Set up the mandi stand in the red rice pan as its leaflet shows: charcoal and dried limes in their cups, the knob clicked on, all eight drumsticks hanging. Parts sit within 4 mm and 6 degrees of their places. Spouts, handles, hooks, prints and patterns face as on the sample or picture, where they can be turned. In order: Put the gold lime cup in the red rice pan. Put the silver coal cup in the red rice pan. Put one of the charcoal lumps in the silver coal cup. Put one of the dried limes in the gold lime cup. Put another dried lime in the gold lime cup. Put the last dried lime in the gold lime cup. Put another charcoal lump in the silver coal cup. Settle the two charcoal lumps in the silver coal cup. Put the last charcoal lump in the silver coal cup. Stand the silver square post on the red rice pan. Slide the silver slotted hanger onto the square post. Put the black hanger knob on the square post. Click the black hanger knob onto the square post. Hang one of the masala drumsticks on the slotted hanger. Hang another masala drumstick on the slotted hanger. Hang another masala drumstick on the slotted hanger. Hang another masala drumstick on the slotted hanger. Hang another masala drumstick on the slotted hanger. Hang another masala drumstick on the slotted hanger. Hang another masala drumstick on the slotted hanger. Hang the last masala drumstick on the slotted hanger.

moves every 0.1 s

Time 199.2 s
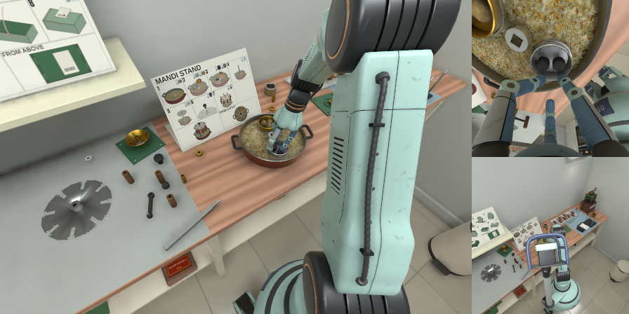C552 R540641381482598491532497405039t500483646i514515656m461522647e542524320 E468552

R501507507
R501507507
R501506504
R501505501
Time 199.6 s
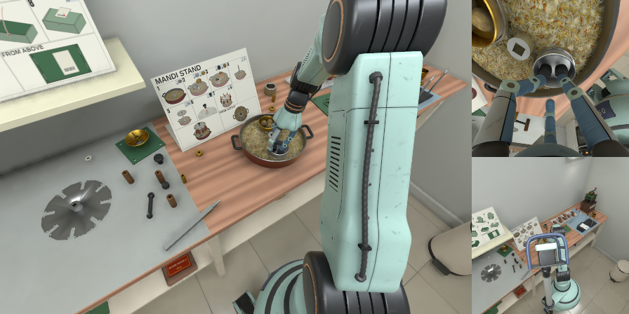C552 R540644383482598491532497405039t500483646i514515656m461522647e543527323 E468552

R500504500
R500503500
hold
hold
R498501498
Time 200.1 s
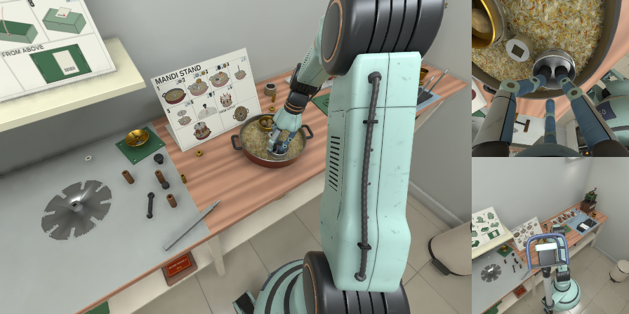C552 R540645383483598491532497405039t500483646i514515656m461522647e543527323 E468552

R497501497
R497501497
R497501498
hold
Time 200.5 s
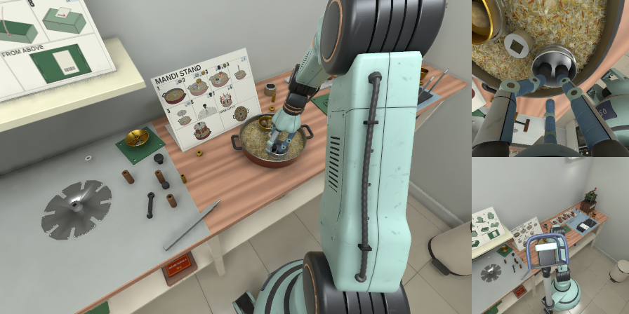C552 R539645382483598491532497405039t500483646i513515656m461522647e542527323 E468552

hold
R499500500
R499498500
R500496500
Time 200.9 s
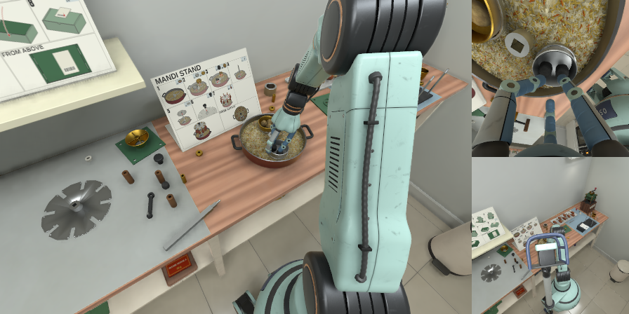C552 R539645382483598491532497405039t500483646i514515656m461522647e542526322 E468552

R499495501
R496497506
R492499511
R490501513
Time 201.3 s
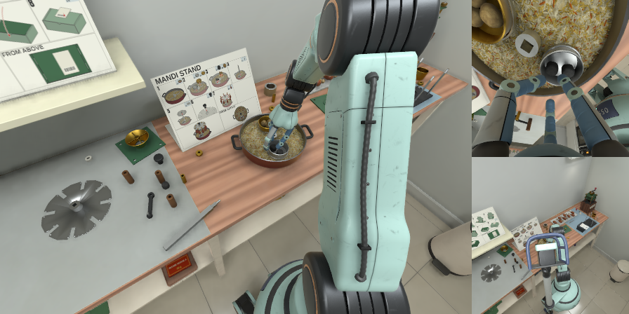C552 R536643385483598491532497405039t500483646i514515656m461522647e541527323 E468552

R490501513
R494503508
R498504502
R500504500
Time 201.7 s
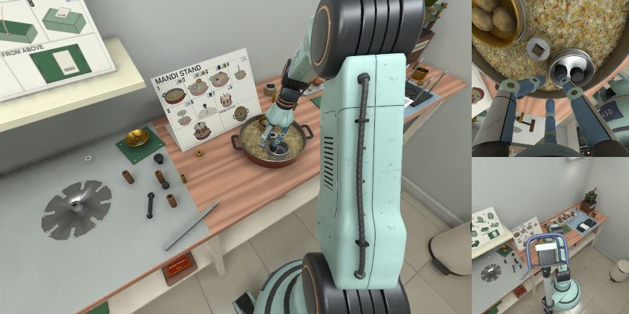C552 R534645388483598491532497405039t500483646i514515656m461522647e540529326 E468552

R500503500
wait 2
R500502499
R500502498
R500501497
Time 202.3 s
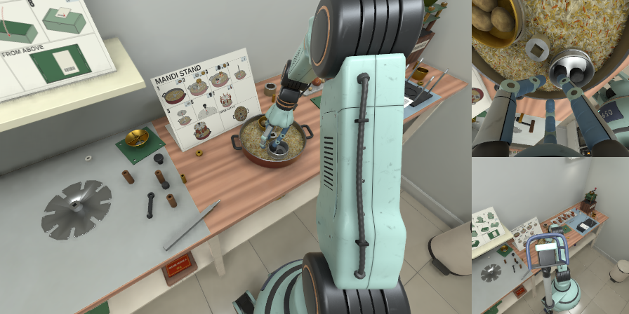C552 R534645388483598491532497405039t500483646i513514656m461522647e540529326 E468552

R500501497
hold
hold
R500500500
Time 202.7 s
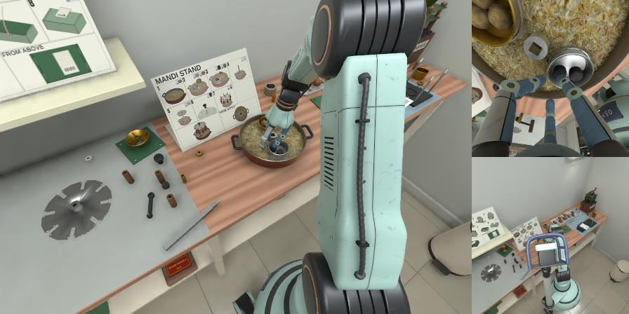C552 R534645387483598491532497405039t500483646i513514656m461522647e540529325 E468552

R500498500
R500496500
R501495499
R502494495
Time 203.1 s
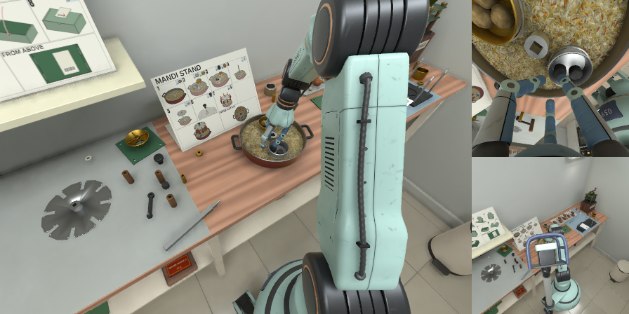C552 R535644387482598491532497405039t500483646i514515656m461522647e540528325 E468552

R502494492
R503494490
R503495489
R502497492
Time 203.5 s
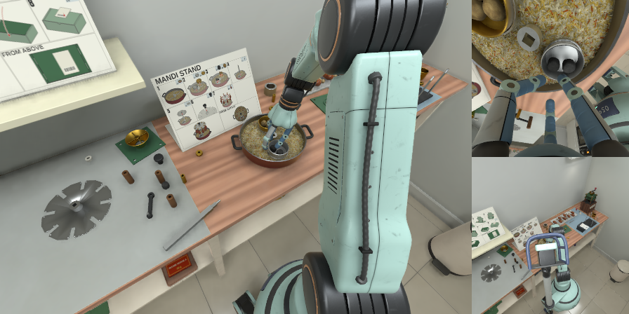C552 R536641383482598491532497405039t500483646i514515656m461522647e541525321 E468552

hold
hold
hold
hold
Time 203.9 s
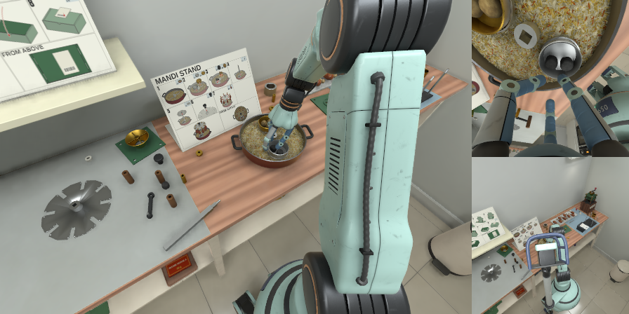C552 R536641382482598491532497405039t500483646i514515656m461522647e541525320 E468552

Rt500492500
hold
hold
hold
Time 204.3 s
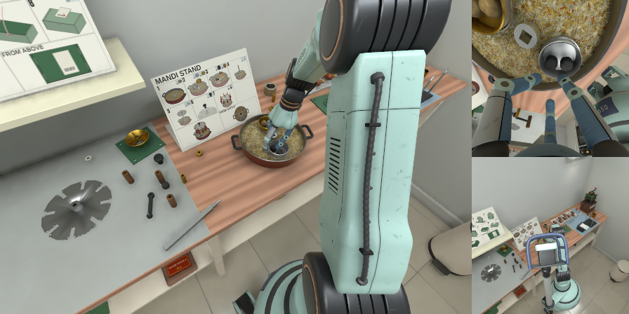C552 R536641382482598491532497405045t500475646i514515656m461522647e541525320 E468552

hold
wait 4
R496497499500498500500
R490494497501495500500
R483494495502491500500
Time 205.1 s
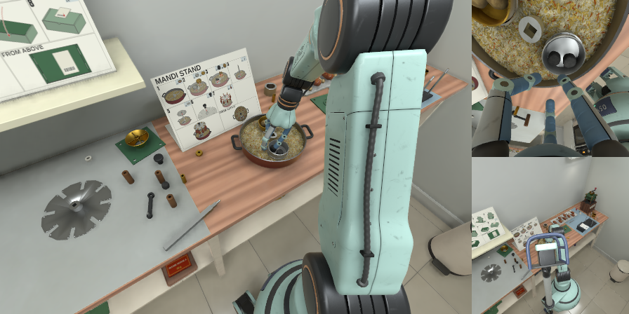C552 R533639381483598491537498407045t500475646i514515656m461522647e540524319 E468552

R478497493502488499500
R473500491502485499500
R469502490503483500500
R468502490503483500500
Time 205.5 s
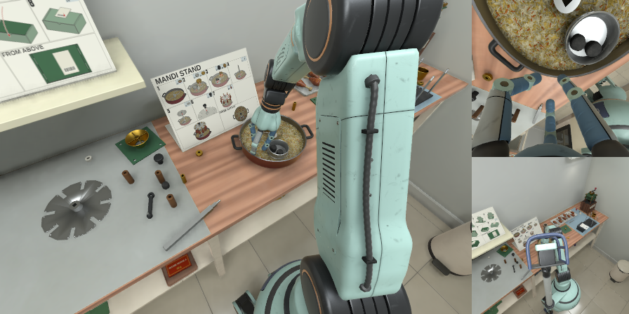C552 R520639377486599492558501419045t500475646i514515656m461522647e535522316 E468552

R468502489503482500500
R468501488503482500500
R467501489504483500500
R467501488504482500500
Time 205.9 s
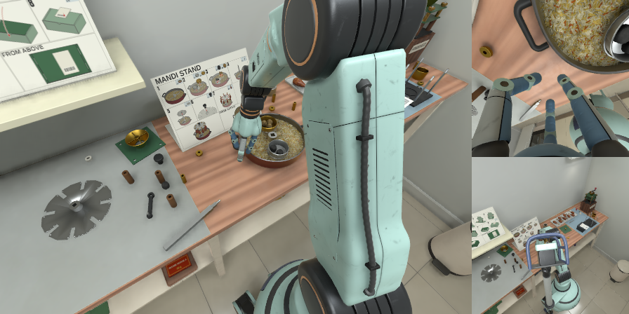C552 R506640372489599494578504438045t500475646i514515656m461522647e528521313 E468552

R468501488503482500500
R468500488503483500500
R467500488504483500500
R467501488504483500500
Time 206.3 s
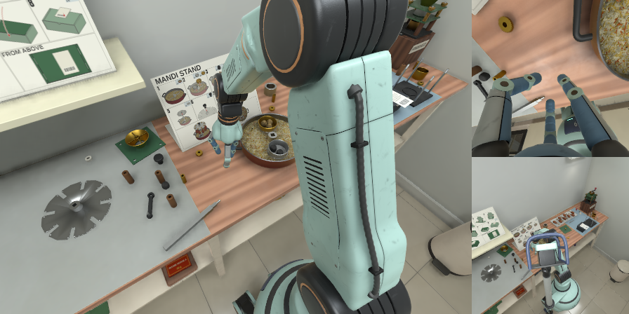C552 R491640367491600496592506461045t500475646i514515656m461522647e522520310 E468552

R467502487503483500500
R467504487503482500500
R467504487503482500500
R468504487503483500500
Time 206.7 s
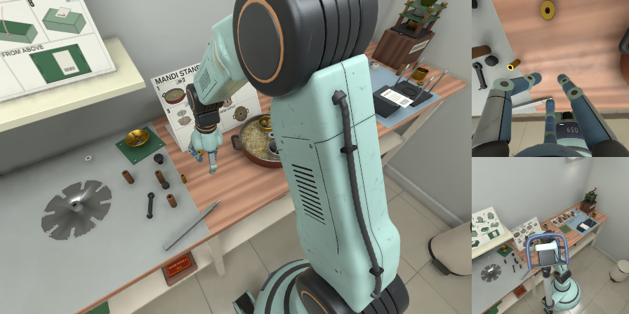C552 R476642362493600499599507488045t500475646i514515656m461522647e516521308 E468552

R468503488504483500500
R468503487504483500500
R470502487503483500500
R470501486503482500500
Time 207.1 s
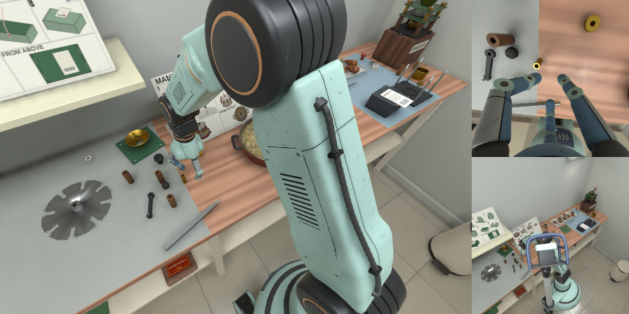C552 R463643356494600503599506515045t500475646i514515656m461522647e510523306 E468552

R470500487504483501500
R472501488504484501500
R475502488503485500500
R478502490503487500500
